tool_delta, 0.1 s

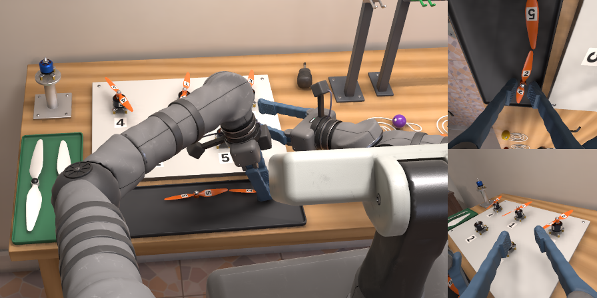R 110 1007 1093, -75 28 60, 62 1 78, 44. L 127 1075 956, 34 94 0, 0 0 100, 19. Camera 1096, 3 71 70, 100 -4 0

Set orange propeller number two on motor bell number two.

R500500500 L501500503500500500500
